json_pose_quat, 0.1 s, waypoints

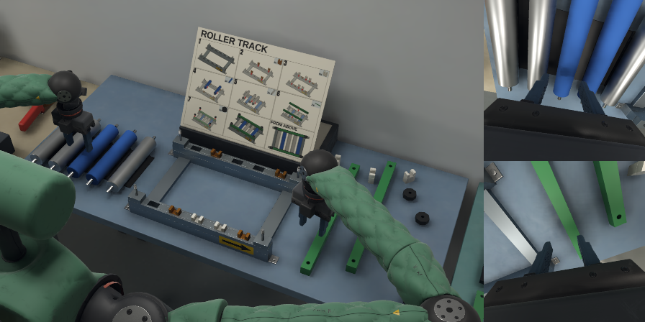R 622 -383 85, 0 0 -100, -22 -98 0, 48. L 623 344 88, 0 0 -100, 1 -100 0, 57. Base. Camera -390 -682 1322, 65 32 -69, 43 -90 -1
{"right": {"position": [0.622, -0.383, 0.085], "rotation": [0.001, -0.994, 0.108, 0.000], "gripper": 0.048}, "left": {"position": [0.623, 0.344, 0.088], "rotation": [0.001, 1.000, 0.004, -0.001], "gripper": 0.057}, "base": [0.000, 0.000, 0.000]}

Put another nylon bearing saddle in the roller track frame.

{"right": {"position": [0.644, -0.459, 0.081], "rotation": [-0.002, -0.995, 0.104, -0.001]}, "left": {"position": [0.622, 0.344, 0.088], "rotation": [-0.001, 1.000, 0.000, -0.001]}}
